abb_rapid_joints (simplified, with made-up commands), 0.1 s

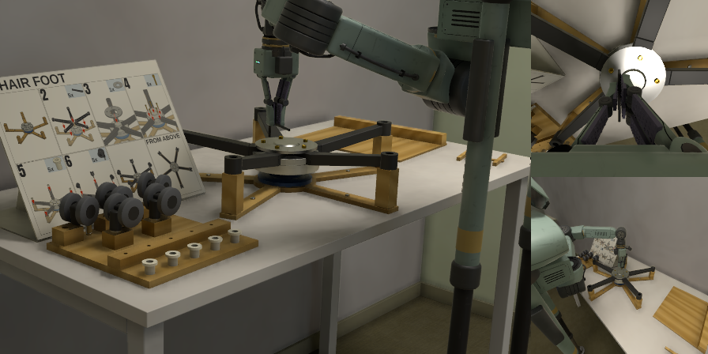R joints -75 109 79 120 68 90 -23, 616 77 148, -1 1 -100, -40 -92 -1, 4. Torso joints 601. Base. Camera -558 1474 513, 63 -73 -26, -75 -66 3
MoveAbsJ [-74.7,109.3,79.1,120.1,68.1,90.0,-23.4], v10, fine, tool0;
g_MoveTo 4.0;
Set_torso [601.3];
Set_base [0.0,0.0,0.0];

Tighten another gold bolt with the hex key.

MoveAbsJ [-75.2,108.5,78.6,119.7,68.9,91.0,-39.7], v40, fine, tool0;
g_MoveTo 0.0;
